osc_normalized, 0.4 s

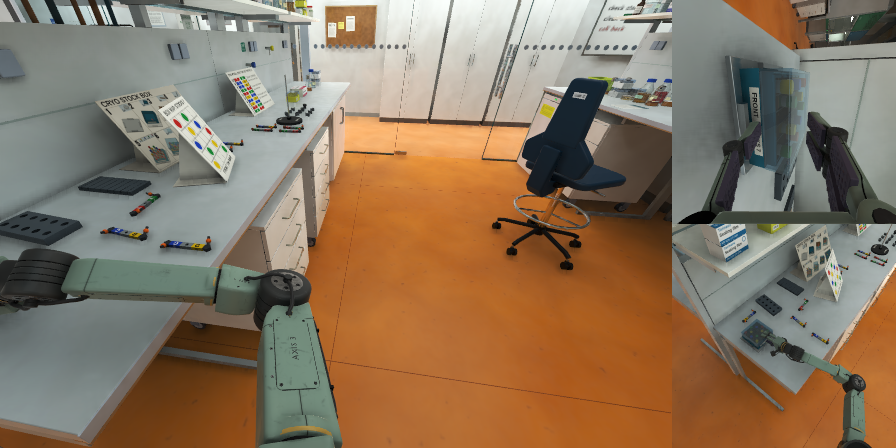R 781 478 72, 48 81 -34, 17 29 94, 58. Base. Camera 238 -32 453, 76 -30 -57, -36 -93 0

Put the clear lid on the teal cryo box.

[-0.045, -0.082, 0.181, -0.012, 0.004, -0.002, 0.70, 0.000, 0.000, 0.000]
